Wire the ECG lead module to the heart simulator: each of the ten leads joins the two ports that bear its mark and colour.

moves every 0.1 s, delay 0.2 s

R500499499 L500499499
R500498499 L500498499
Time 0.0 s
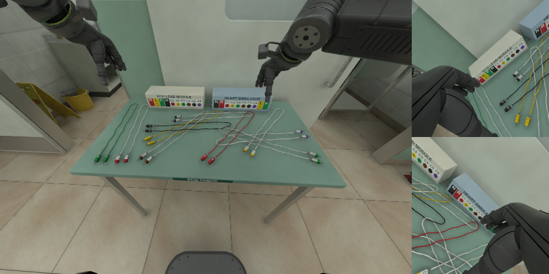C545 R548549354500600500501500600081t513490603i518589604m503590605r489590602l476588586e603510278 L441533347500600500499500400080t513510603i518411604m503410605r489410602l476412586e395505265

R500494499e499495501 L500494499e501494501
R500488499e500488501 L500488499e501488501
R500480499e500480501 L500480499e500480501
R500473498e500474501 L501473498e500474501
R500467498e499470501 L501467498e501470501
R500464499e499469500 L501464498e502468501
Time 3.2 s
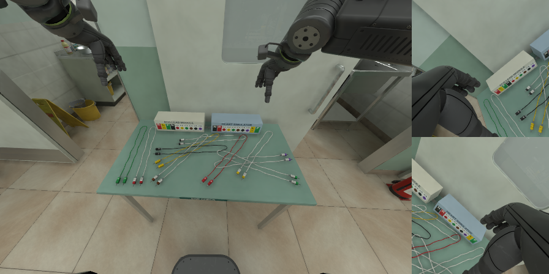C545 R548550354500600500501500600081t513490603i518589604m503590605r489590602l476588586e603510278 L441533347500600500499500400080t513510603i518411604m503410605r489410602l476412586e394505265

B529505507
B537506508
B543508509
B548508511
B552509512
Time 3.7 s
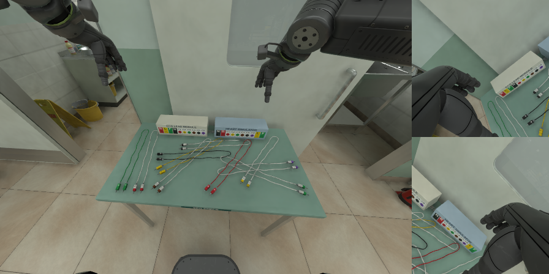C545 R548550354500600500501500600081t513490603i518589604m503590605r489590602l476588586e603510277 L441533347500600500499500400080t513510603i518411604m503410605r489410602l476412586e395505264

R500498498 B555509513
B557510513
B557510513
B556510513
B554509512
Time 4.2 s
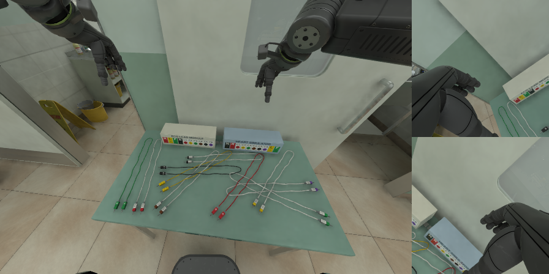C545 R548549354500600500501500600081t513490603i518589604m503590605r489590602l476588586e603510278 L441533347500600500499500400080t513510603i518411604m503410605r489410602l476412586e394505265

B550509511
B545508510
B539507509
B532505508
B525504506
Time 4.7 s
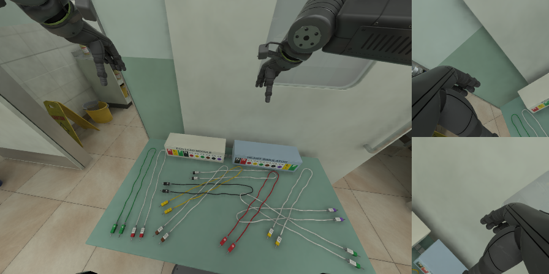C545 R548549354500600500501500600081t513490603i518589604m503590605r489590602l476588586e604510275 L441533346500600500499500400080t513510603i518411604m503410605r489410602l476412586e395505262

B516502504
B508501501
hold
hold
hold
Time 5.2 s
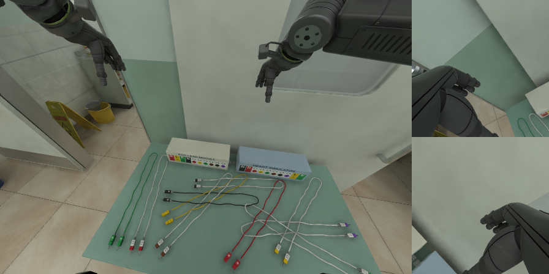C545 R548549353500600500501500600081t513490603i518589604m503590605r489590602l476588586e604510277 L441533346500600500499500400080t513510603i518411604m503410605r489410602l476412586e394505263

hold
hold
hold
Rr500496501
Ri501500500m501500500r500476499l501487505
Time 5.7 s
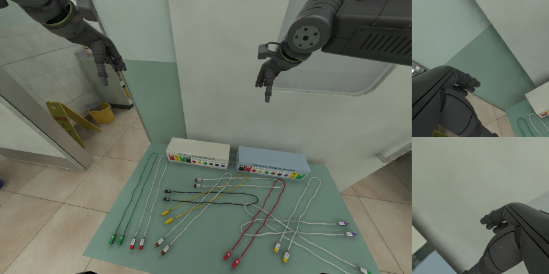C545 R548549354500600500501500600081t513490603i518589604m503590605r489590602l476588586e603510278 L441533347500600500499500400080t513510603i518411604m503410605r489410602l476412586e395505265

Ri502500500r501449481l504461502
Rm502500500r502449459l506446482
Rr503469455l505458462
Rl503482463
Rr500500489
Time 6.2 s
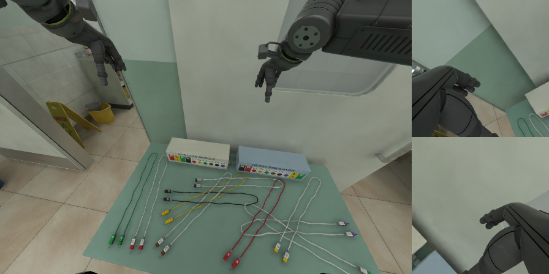C545 R548549354500600500501500600081t513490603i520589604m505590605r491536576l481541581e603510278 L441533347500600500499500400080t513510603i518411604m503410605r489410602l476412586e395505265

Rl500501495
Rr500500499l500500498
R501500499501499499500
R502502500501496497500
R503504502502492494500
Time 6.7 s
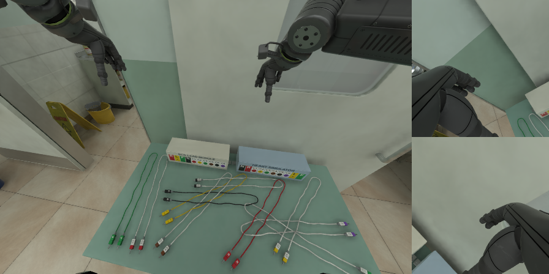C545 R548549354500600500501500600081t513489603i520589604m505590605r492534556l482533552e603510278 L441533347500600500499500400080t513510603i518411604m503410605r489410602l476412586e395505265

R504507504503487491500l501500499
R505510506505482488500
R506513508507477484500
R507515509508473480500
R507517510509468476500
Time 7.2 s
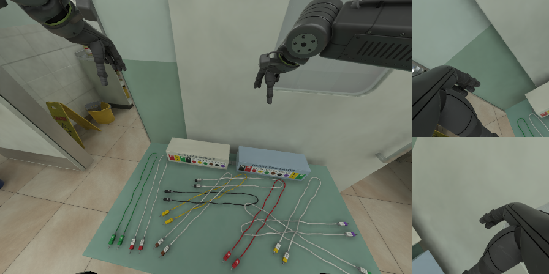C545 R549552356510599504487497599081t513489603i520589604m505590605r492534556l482533550e604511279 L441533347500600500499500400080t513510603i518411604m503410605r489410602l476412586e395505265

R507519511511464472500e504509503
R507521513512460468500
R506521514514456464500
R504522514515452460500
R501522513517449457500
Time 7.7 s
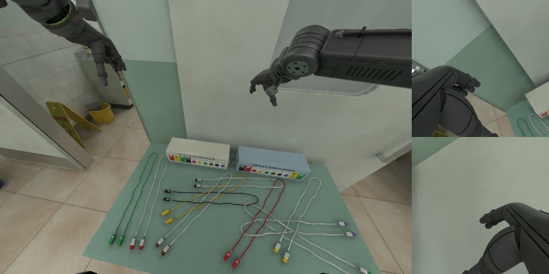C545 R553559361536589527444498583081t513489603i520589604m505590605r492534556l482533550e606515280 L441533347500600500499500400080t513510603i518411604m503410605r489410602l476412586e395505265

R498523511519446453500
R493523509522443450500e509518502
R481520510530437445500e507520505
R463517508539429439500e504522509
R444515501548423437500
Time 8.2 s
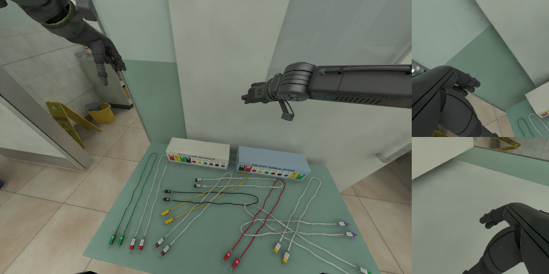C545 R553566368543550575410531531081t513489603i520589604m505590605r492534556l482533550e608520280 L441533347500600500499500400080t513510603i518411604m503410605r489410602l476412586e395505265

R429512492549426445500
R421512481546432456500e487515521
R418516471540437465500e482513524
R420525460536439468500e479512525
R427536450532439468500e476513526
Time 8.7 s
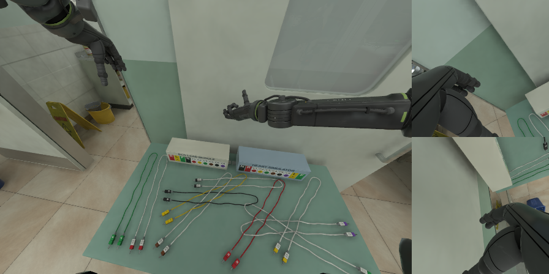C545 R527569369467486594447585494081t513489603i520589604m505590605r492534556l482533550e608527285 L441533347500600500499500400080t513510603i518411604m503410605r489410602l476412586e394505265

R437548442530440466500e475516526
R450559438528441465500e475516524
R464569437527442462500e475518523
R478574441527444461500e474519522
R491576448527447460500e473519521
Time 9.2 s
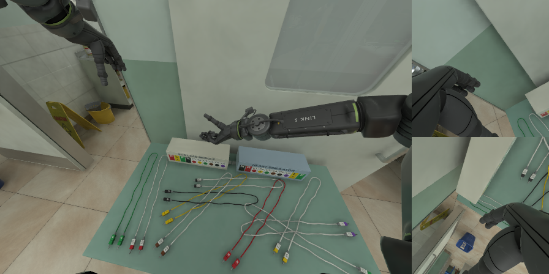C545 R500585347406488532490599508081t513489603i520589604m505590605r492534556l482533550e600532295 L441533347500600500499500400080t513510603i518411604m503410605r489410602l476412586e395505265

R502575459528450461500e475520519
R510572469529454461500e476520517
R516566481530457463500e477521515
R518559492531461465500e476520514
R518550502532465467500e478519512
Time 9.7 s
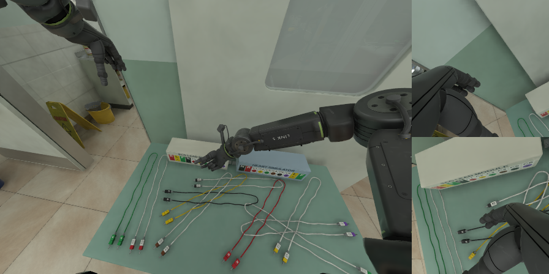C545 R497616328413539470522585548081t513489603i520589604m505590605r492534556l482533550e590539302 L441533347500600500499500400080t513510603i518411604m503410605r489410602l476412586e395505265

R516542509532469470500e477518511
R512533515532473473500e477517510
R508525518530476477500e480517508
R504518520529478480500e481516507
R500512520527481484500e483515506
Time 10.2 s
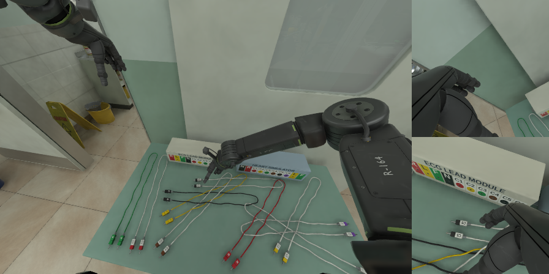C545 R505636329454582465520548586081t513489603i520589604m505590605r492534556l482533550e582546307 L441533347500600500499500400080t513510603i518411604m503410605r489410602l476412586e395505265

R498507519525484487500e485512505
R496503517522487490500e487511504 Le500501502
R495501514519489492500e489509503
R495499511516491494500e491508502
R496499508512494496500e495508501
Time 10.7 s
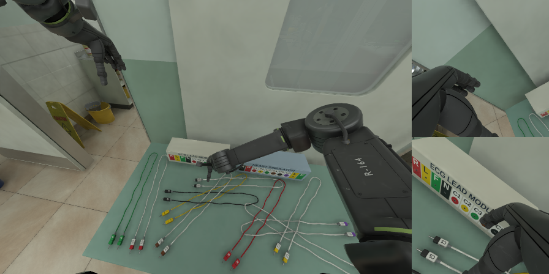C545 R505640338480597490503511599081t513489603i520589604m505590605r492534556l482533550e575551309 L441533347500600500499500400080t513510603i518411604m503410605r489410602l476412586e395505265

R498499504508496497500e495505501
R499499502
hold
hold
hold
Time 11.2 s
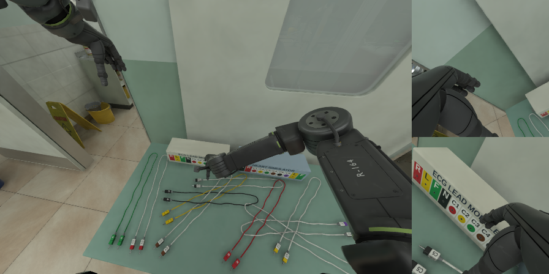C545 R504641341485599499497500600081t513489603i520589604m505590605r492534556l482533550e573553310 L441533347500600500499500400080t513510603i518411604m503410605r489410602l476412586e395506265

hold
hold
hold
R502499497
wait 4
R498508499t500505501i500492501m500495500
R495518499t500510501i500487501m500489500
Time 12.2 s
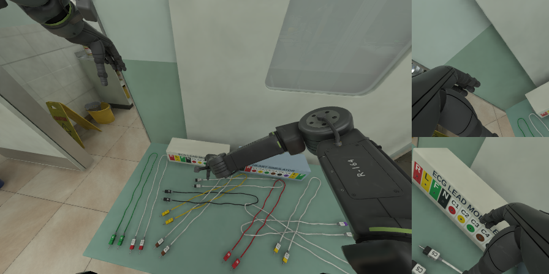C545 R505640340485599499497500600081t513489603i520589604m505590605r492534556l482533550e574553310 L441533347500600500499500400080t513510603i518411604m503410605r489410602l476412586e395505265

R490533499t500511501i500486501m500488500
R488544499t500513500i500489500m500488500
R488544498t500512500i500489500m500488500
R491536498t500512500i500489500m500488500
R495522498t500513500i500489500m500488500e495524496
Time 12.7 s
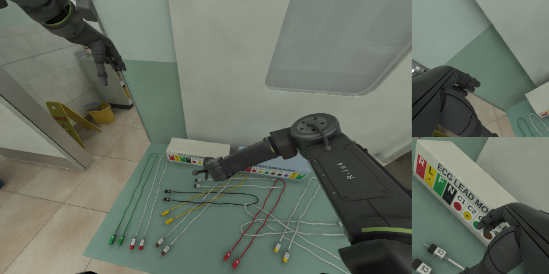C545 R502648340485599499497500600062t513501605i520574606m505577605r492534556l482533550e570560310 L441533347500600500499500400080t513510603i518411604m503410605r489410602l476412586e395505265

Rt500512500i500488500m500488500e500514497
Rt500510500i500494500m500489500
Rt500505500i500494500m500495500
Rt500503500m500496500
Rt500499500i500498500m500499500
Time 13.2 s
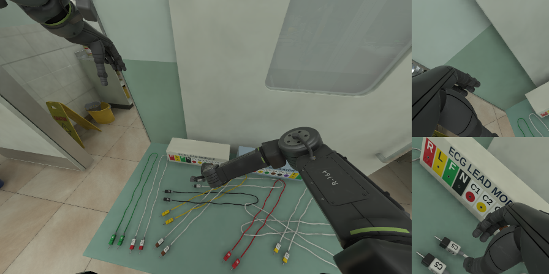C545 R500658340485599499497500600027t513519605i520558606m505559605r492534556l482533550e567568309 L441533347500600500499500400080t513510603i518411604m503410605r489410602l476412586e395505265

R500500499500500501500t501510497i500494498m500493498r500500499l500500499
R497502499t500502499i500499499m500498499r500500499l499500500
R492506499t501513497i499494498m500494498r500500498l500500499e495511498
R486512499500499500500t499497501i500503501m500503501r500500501l500500501e492522495
R482518499t500502500i500499500m500499500r500500501l501500500e489531492
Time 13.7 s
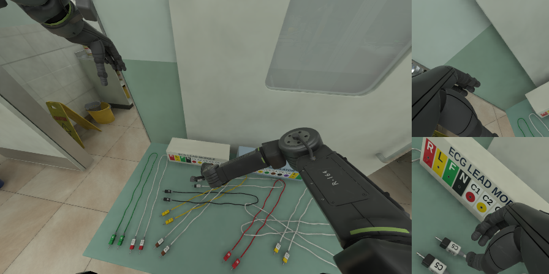C545 R499658340484599499497500600014t513526603i520552604m505553604r492534555l482533550e567569309 L441533347500600500499500400080t513510603i518411604m503410605r489410602l476412586e395505265

R484522500t499494502i501504501m500504501e489533490
R489522499
R495518499
R498512499
R500507499
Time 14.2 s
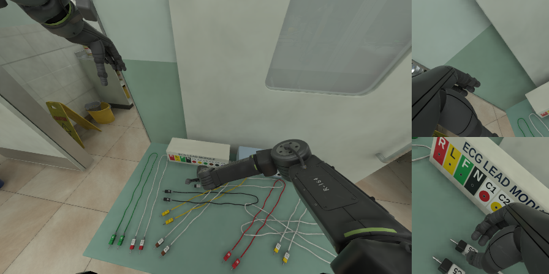C545 R494665340484599499496501600017t513525604i520554605m505554605r492534555l482533550e563578306 L441533347500600500499500400080t513510603i518411604m503410605r489410602l476412586e395505265

hold
hold
hold
Rt500504500i500498500m500498500
Rt500506500i500496500m500496500
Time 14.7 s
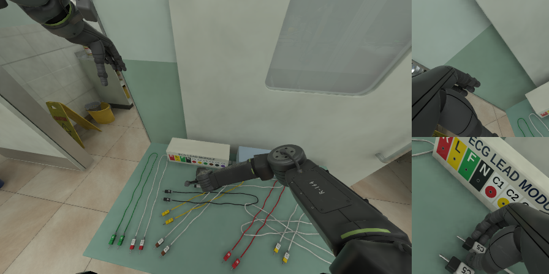C545 R493668340484599499496500600019t512524605i520555605m505555605r492534555l482533550e562581305 L441533347500600500499500400080t513510603i518411604m503410605r489410602l476412586e395506265

Ri500496500
Rt500505500i500496500m500496500
Rt500501500i500495500m500496500
Rt500503499i499499500m500499500
Rt501511496i499496498m500497498r500500499l500500499
Rt502518493i498494497m499495497r500500497l500500498
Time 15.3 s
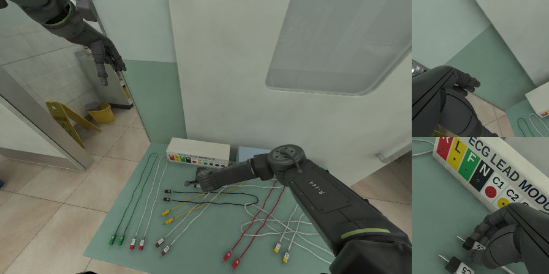C545 R493668340484599499496500600011t512528605i520550606m505551605r492534555l482533550e562581305 L441533347500600500499500400080t513510603i518411604m503410605r489410602l476412586e395506265

Rt502519493i499492497m499493497
Rm499492497l501500498
Rt502516494i499491497r500500498l501500498
Rr500500498
R501499499r500500498l500500498
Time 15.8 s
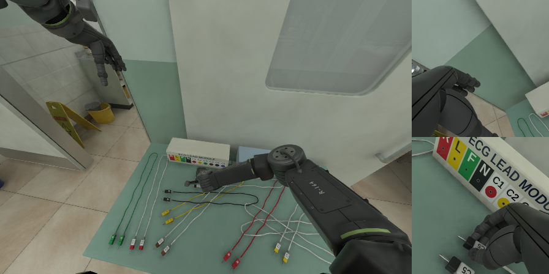C545 R493668340484599499496500600008t512531604i520551605m505551605r492534553l482533548e562581305 L441533347500600500499500400080t513510603i518411604m503410605r489410602l476412586e395505265

R502496499
R502490499r500500498l500500498
R504479499
R506469499500501500500
R509463499500504500500m500492496r500501498l500501499
R510463498499508501500
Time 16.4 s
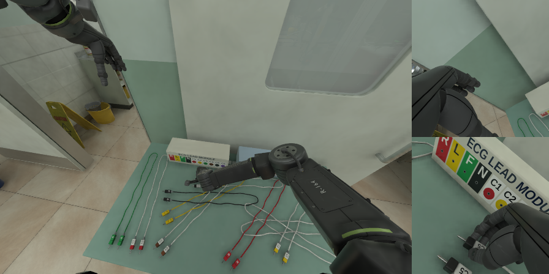C545 R493666340484599499496500600008t512530604i520551605m505551605r492533550l482533545e563580306 L441533347500600500499500400080t513510603i518411604m503410605r489410602l476412586e395505265

R511472497497515501500
R511482495496520501500
R511490495496524501500
R511495494496525501500e493498502
R510498494496525501500r499501499l500501499e490496503
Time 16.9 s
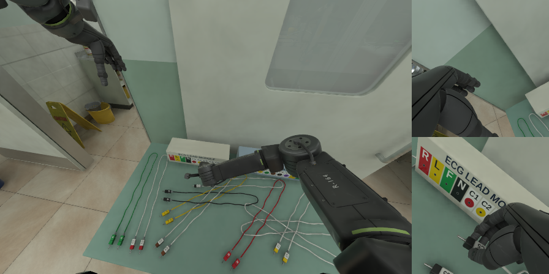C545 R497654340483599499509502600008t512530604i520551605m505551605r492534548l482534544e568573308 L441533347500600500499500400080t513510603i518411604m503410605r489410602l476412586e395506265

R510498494495526501500e489496503
R511499494495526501500e488493504
R511499494495527502500e486489505
R511499494496526502500e486487505
R511499494497526502500e486485505
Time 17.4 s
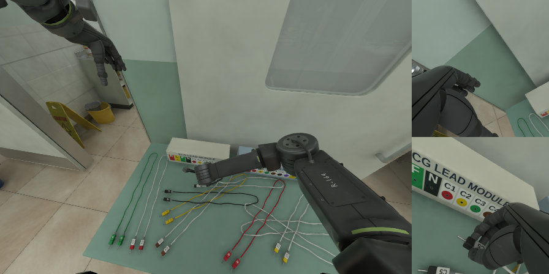C545 R500653338481598499541509591008t512530604i520551605m505551605r491535547l482535543e565572308 L441533347500600500499500400080t513510603i518411604m503410605r489410602l476412586e395505265

R511499494497526503500e485484505
R511499494497527503500e488485504
R511498494497527503500e490489503
R511498494497527503500e493492502
R511499494497527504500e494492502
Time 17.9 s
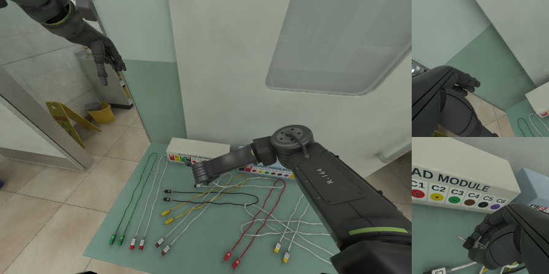C545 R504653336478597502569514570008t512530604i520551605m505551605r491535547l482535543e561566310 L441533347500600500499500400080t513510603i518411604m503410605r489410602l476412586e395505265

R511499494498527504500e494490502
R510499493498526504500e494489502
R510499493498526504500
R510499493498526504500e502497500
R511499493499526504500e500494501
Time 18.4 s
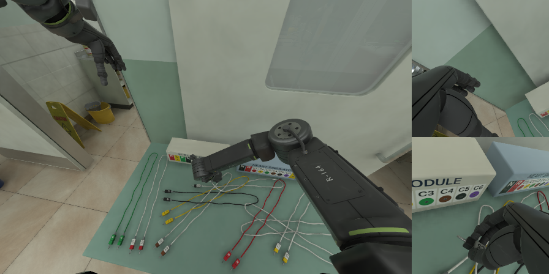C545 R508652334474596507589521541008t512530604i520551605m505551605r491535547l482535543e558563311 L441533347500600500499500400080t513510603i518411604m503410605r489410602l476412586e395505265

R511499494499526505500e501494501
R511500494500526505500e505498500
R510502496500525504500
R510506499500522504500
R509512504500517503500
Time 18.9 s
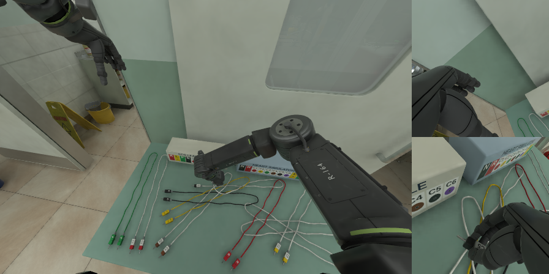C545 R511652332472595515596527508008t512530604i520551605m505551605r491535547l482535543e559560311 L441533347500600500499500400080t513510603i518411604m503410605r489410602l476412586e395505265

R508517508500512502500
R506518510500507501500
R505515509
hold
R502504502
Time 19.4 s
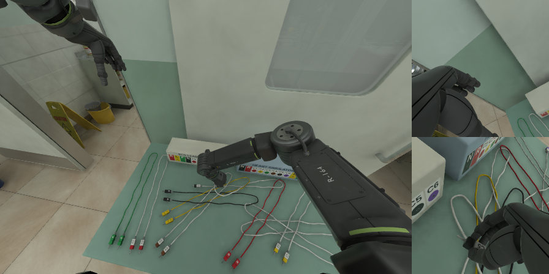C545 R514657334473594521594530486008t512530604i520551605m505551605r491535547l482535543e560565310 L441533347500600500499500400080t513510603i518411604m503410605r489410602l476412586e395505265

hold
hold
hold
R501500504500501500500
R502501511
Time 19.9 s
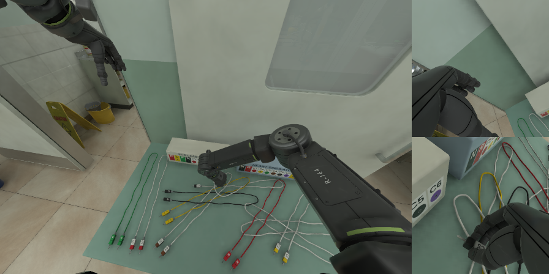C545 R515659336473594522594530485008t512530604i520551605m505551605r491535547l482535543e560567310 L441533347500600500499500400080t513510603i518411604m503410605r489410602l476412586e395505265

R504502521500503500500
R505503530500503501500
R506503533500504501500
R506502532t501515494i498490496r500501500
R505501525500502500500
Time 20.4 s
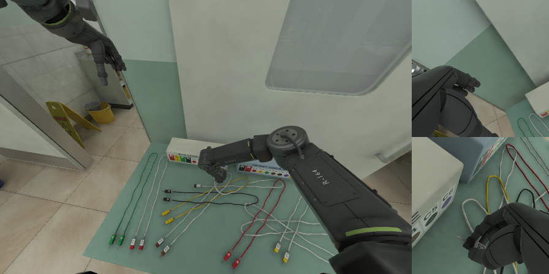C545 R516660342474594522594530483008t512530604i520551605m505551605r491535547l482535543e559568310 L441533347500600500499500400080t513510603i518411604m503410605r489410602l476412586e395505265

R504500519
R503500513
R503499509
Rt502516494i499492497
hold
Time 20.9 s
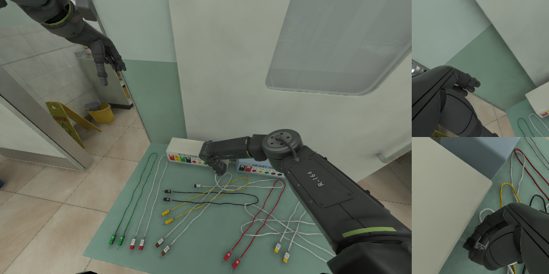C545 R517661351474594522593530481008t512530604i520550605m505551604r491536547l482535543e556570309 L441533347500600500499500400080t513510603i518411604m503410605r489410602l476412586e395505265

hold
hold
hold
R500499500500501500500t505527487i497485494m499487494l500500501
R500499501499503501500t508540474i496478489m499480488
R500499503498505501500t509543470i496476488m499478487
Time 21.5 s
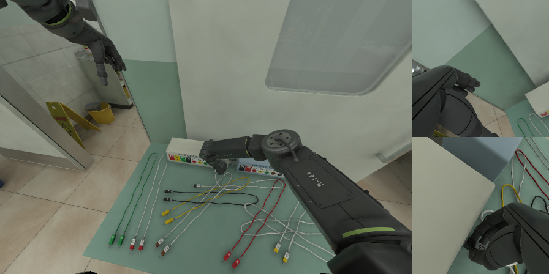C545 R518661352474594522593530480008t512530604i520550605m505551604r491536547l482535543e555571310 L441533347500600500499500400080t513510603i518411604m503410605r489410602l476412586e395505265

R501499504498506501500i496476487
R501499505498506500500l500500499
R501499507498506500500
R501500507498505500500
R501499507499504501500
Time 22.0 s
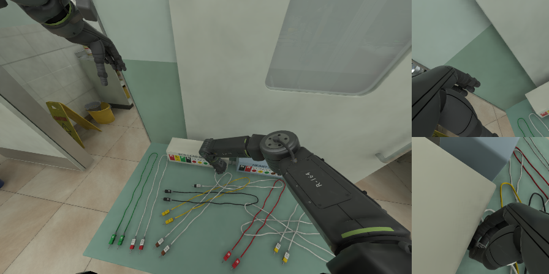C545 R517660354475594522592531474006t512531604i520550605m505550604r491536547l481535543e554572309 L441533347500600500499500400080t513510603i518411604m503410605r489410602l476412586e395505265

R501499508
R501499509
R501500509501501500500
Rt510542468i496477488
hold
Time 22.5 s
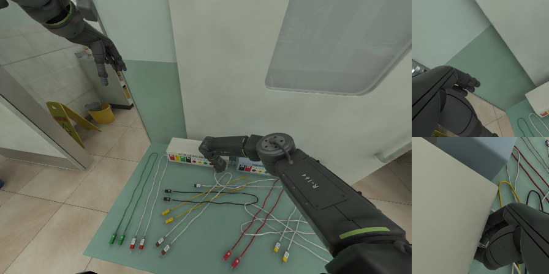C545 R517661355475595521590530469006t510532604i520550605m505551604r491536547l481535543e552573310 L441533347500600500499500400080t513510603i518411604m503410605r489410602l476412586e395506266

R500499504
Rt511540470m499476486
hold
Rt509532480i497481491m499481490
R500500502t503512496i499493498m500493498
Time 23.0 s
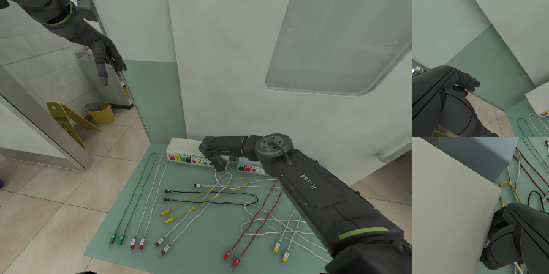C545 R518661356476595521590530469006t509533603i519551605m505553605r491536547l481535543e551574309 L441533347500600500499500400080t513510603i518411604m503410605r489410602l476412586e395506266

R500500501t500499500i499501500m499500500
R501500500501498500500t499499500i497502500m498501500
R501500497501496500500t500498500i499502500m499501500
R501500495502494500500t501498500i499502500m500501500
R501499495503493500500t501497500i499503500m500503500
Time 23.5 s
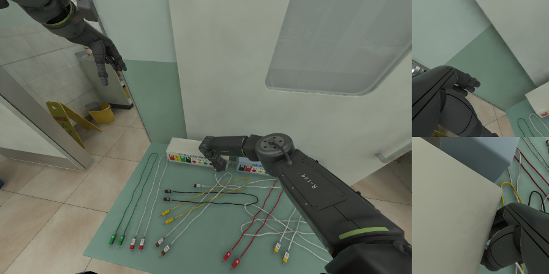C545 R518661356476595521590530470011t508531603i520553605m505555606r491536547l481535543e552573309 L441533347500600500499500400080t513510603i518411604m503410605r489410602l476412586e395505265

R502496495t501497499m500503499
R503491493502496500500t501495500i500501500r500500501l500500501
R502483485501496500500t502496501i501499500m500499500l501499503
R499475474501496500500t503496501m500497500r500498505
R495469461501497500500r500499503l501499505
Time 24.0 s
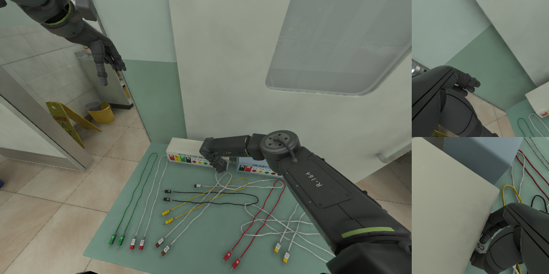C545 R518659354474594522592531477018t509527603i519556605m505558605r491536548l481535543e554571309 L441533347500600500499500400080t513510603i518411604m503410605r489410602l476412586e395505265

R491468453t502499501r500498505l500499503e513466505
R490473456m501500500r500499504e502467505
R493480465500499499500i500501500r500499504l500500501
R496488478r500500502l501500501
hold
